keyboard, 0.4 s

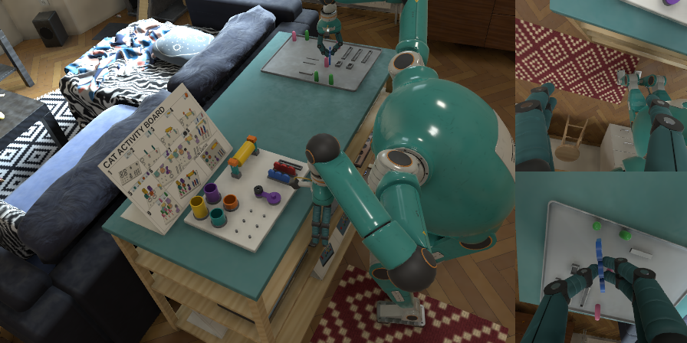R 143 1006 1572, 0 100 0, -99 0 17, 2, tips 0 -10 145, 12 9 147, -12 9 146. L 41 916 693, 0 100 0, 30 0 95, 126, tips 0 75 145, 12 -74 147, -12 -74 147. Base. Camera 1923, -11 72 69, 99 14 0

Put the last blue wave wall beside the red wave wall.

R> a64 s87 q14 x2
